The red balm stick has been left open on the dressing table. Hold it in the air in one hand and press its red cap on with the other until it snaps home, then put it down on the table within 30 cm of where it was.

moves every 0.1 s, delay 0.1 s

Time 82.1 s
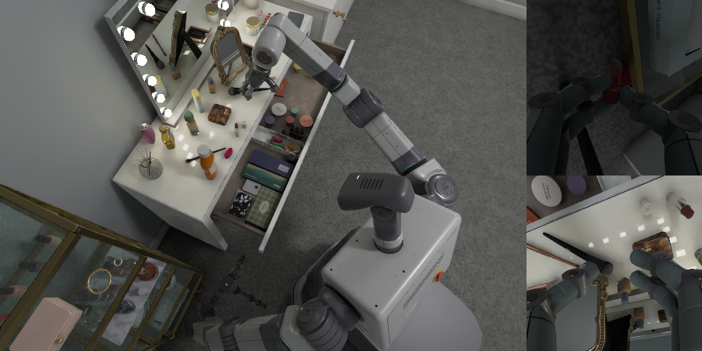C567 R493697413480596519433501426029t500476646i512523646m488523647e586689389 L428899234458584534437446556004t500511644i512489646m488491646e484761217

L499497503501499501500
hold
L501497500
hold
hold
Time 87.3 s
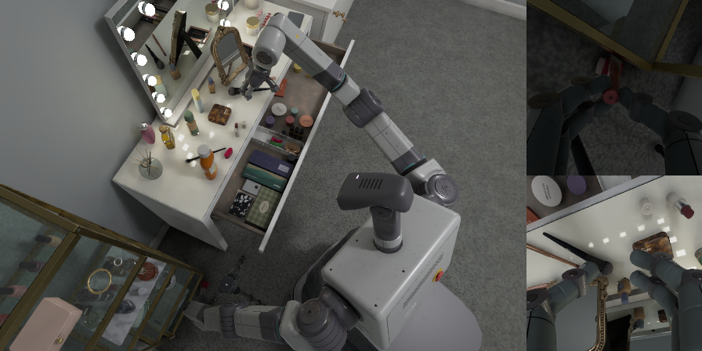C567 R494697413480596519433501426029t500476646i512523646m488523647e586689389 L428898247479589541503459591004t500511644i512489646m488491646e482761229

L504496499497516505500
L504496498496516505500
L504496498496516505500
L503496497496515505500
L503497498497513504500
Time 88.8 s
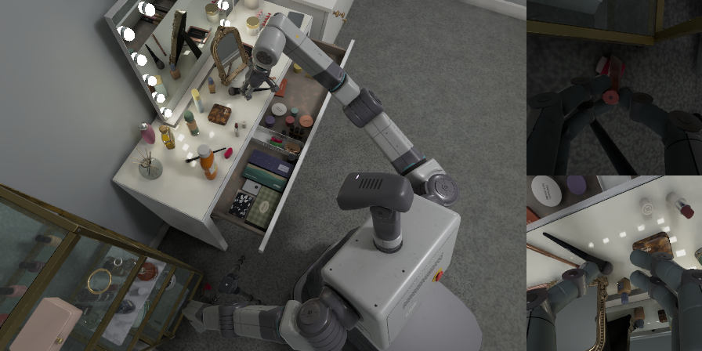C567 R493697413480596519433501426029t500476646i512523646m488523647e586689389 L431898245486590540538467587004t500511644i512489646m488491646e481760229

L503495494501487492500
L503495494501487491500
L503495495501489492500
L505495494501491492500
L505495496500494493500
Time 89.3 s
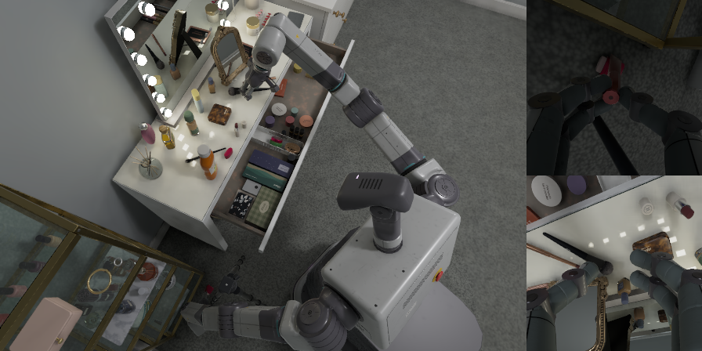C567 R493697413480596519433501426029t500476646i512523646m488523647e586689389 L432897242491591540511461592004t500511644i512489646m488491646e481760229

L504495496499496494500
L503495498500498496500
L503496498500499497500
hold
hold
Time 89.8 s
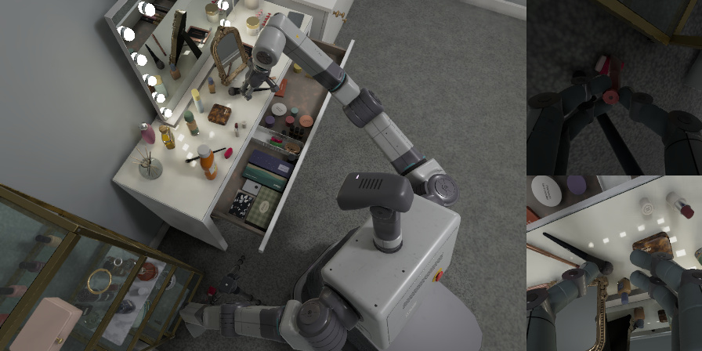C567 R493697413480596519433501426029t500476646i512523646m488523647e586689389 L433897240497592539503461592004t500511644i512489646m488492646e482761229

hold
L501492494501499502500
L500487488503498503500
L499482481502497505500
L502480476500496507500
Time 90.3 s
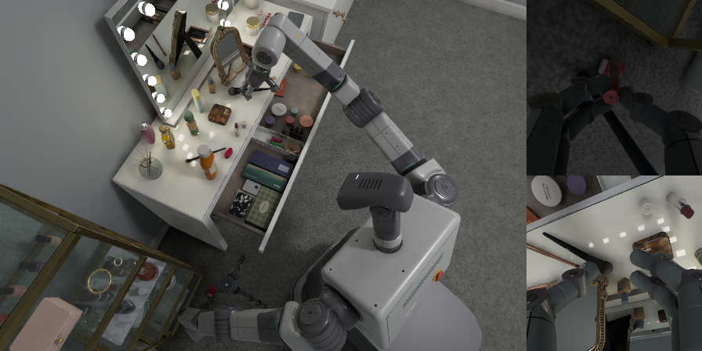C567 R493697413480596519433501426029t500476646i512523646m488523647e586689389 L433894237493591541502459591004t500511644i512489646m488492646e478756226

L504479473496495507500
L508483474493495505500
L514486475492496503500
L521489476493497503500
L525492482495498504500e508490463
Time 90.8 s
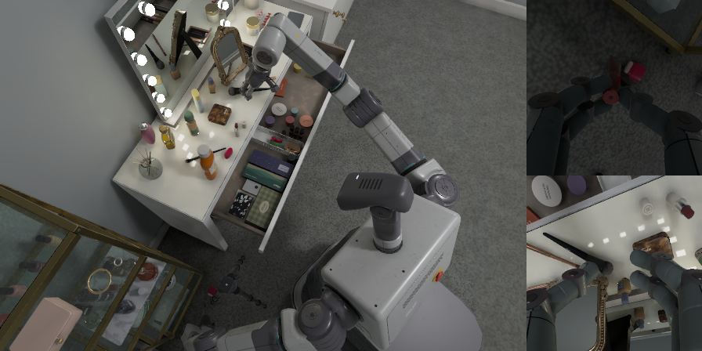C567 R494697413480596519433501426029t500476646i512523646m488523647e586689389 L437885222481593530498469595004t500511644i512489646m488492646e469739210

L528495486496499504500
L525496492498500504500
L521498498500501504500
L518498501501501503500
L515497501501500503500
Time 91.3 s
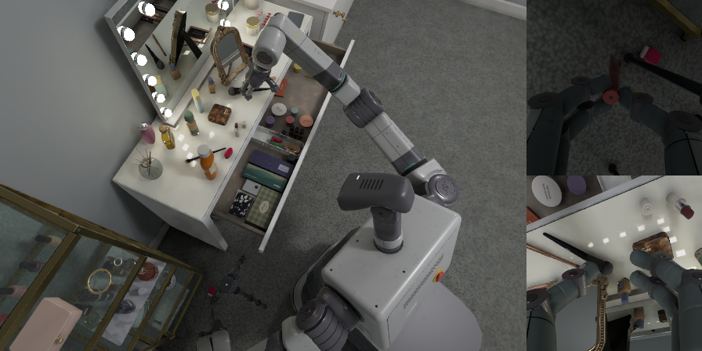C567 R494697413480596519433501426029t500476646i512523646m488523647e586689389 L449884217474593525499474596004t500511644i512489646m488492646e477737188

L515498505502500504500
L514498503501501504500
L514498503501501504500e533514478
L515498504502500506500e533515482
L522501507503499508500
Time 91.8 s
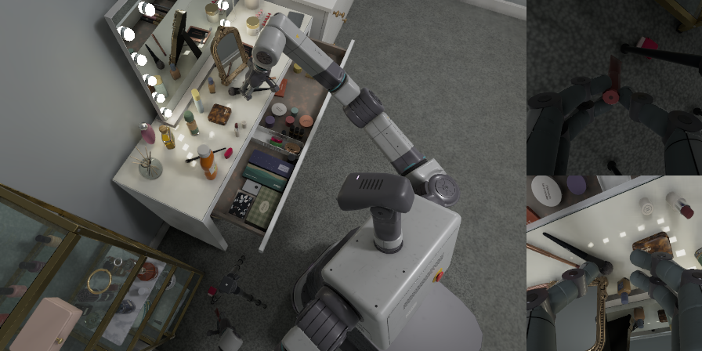C567 R493697413480596519433501426029t500476646i512523646m488523647e586689389 L457885218469591527501472596003t500511644i512489646m488492646e491742175

L524503513504499510500
L526510518505500512500
L523515523506500513500
L513519526507499513500
L504522527508498513500
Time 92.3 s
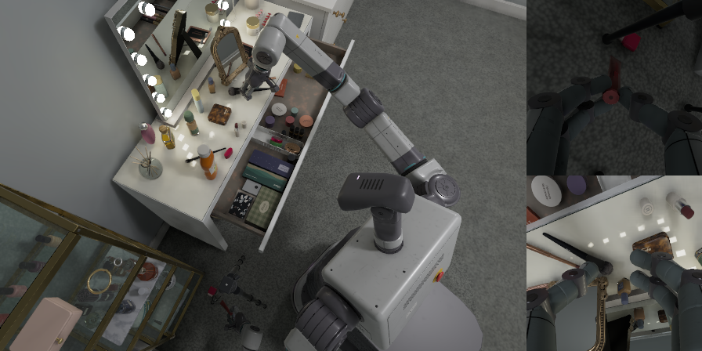C567 R493697413480596519433501426029t500476646i512523646m488523647e586689389 L468890227451580534506464593003t500511644i512489646m488492646e505753174

L493521525507498513500
L484518520506499511500
L477514516504499509500
L474512513503498507500
L478512509501498504500
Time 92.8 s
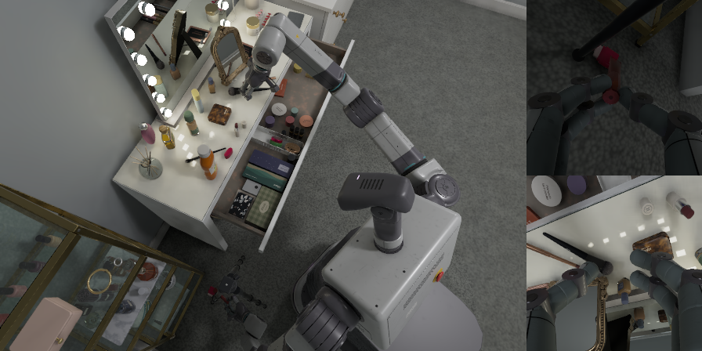C567 R493697413480596519433501426029t500476646i512523646m488523647e586689389 L460901239435564541512455589003t500511644i512489646m488492646e511770194

L483511505499498501500
L489508503
L494504501499499499500
L498501501499499499500
L499499500
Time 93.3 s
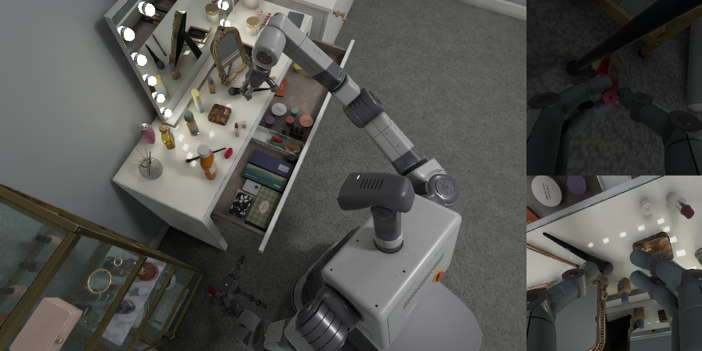C567 R494697413480596519433501426029t500476646i512523646m488523647e586689389 L453906242433563540511456589003t500511644i512489646m488492646e511777212

hold
hold
L501497500
hold
L501497499499500499500
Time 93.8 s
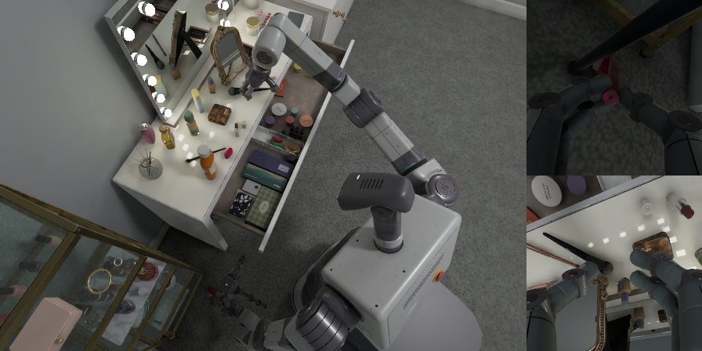C567 R494697413480596519433501426029t500476646i512523646m488523647e586689389 L453906242433564539510456589003t500511644i512489646m488492646e511777213

L502496499498500497500
L503493499496500494500
L503488500494500490500
L503486499494500487500
L504485499494501486500
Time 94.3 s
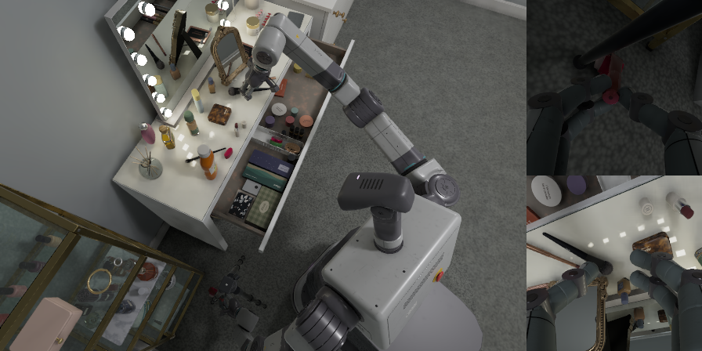C567 R493697413480596519433501426029t500476646i512523646m488523647e586689389 L454904241442574534505462592003t500511644i512489646m488492646e508772201

L504487499495501488500
L503490500497501492500
L501493500498501495500
L501495500
hold
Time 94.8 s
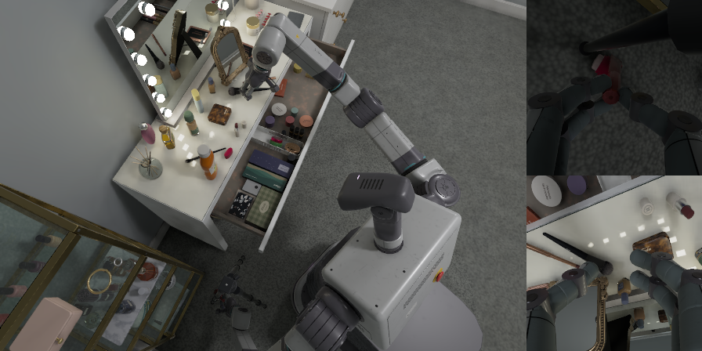C567 R494697413480596519433501426029t500476646i512523646m488523647e586689389 L456900241456585529500468595003t500511644i512489646m488492646e507766189

hold
L500498500
L500497500500500499500
L501496499499501498500
L502495499497502497500
L502494498497502495500
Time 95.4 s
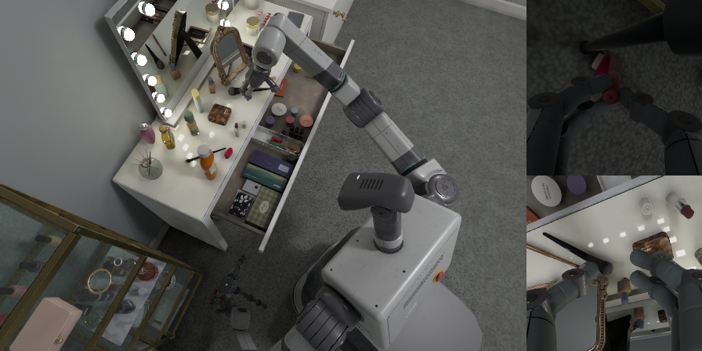C567 R493697413480596519433501426029t500476646i512523646m488523647e586689389 L456899240457586528500469595003t500511644i512489646m488492646e507765188

L504493497496503494500e482489498
L506493496495505494500e473485500
L510495492494506494500e473484502
L511495489494507495500
L513495488495507496500
